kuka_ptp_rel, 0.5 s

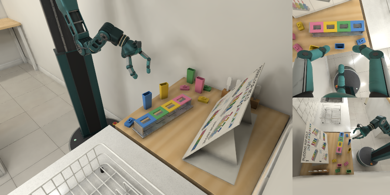R joints -16 16 110 27 -71 124, 566 175 1097, 51 6 -86, -33 -91 -26, 69, tips 0 -43 153, 37 21 153, -37 21 153. Torso joints 838. Base. Camera 1302 -195 1549, -71 39 -59, 51 86 -5

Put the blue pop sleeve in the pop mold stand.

PTP_REL {A1 -0.48, A2 -0.59, A3 -10.49, A4 1.93, A5 9.93, A6 -5.36}
GRIP(69.1)
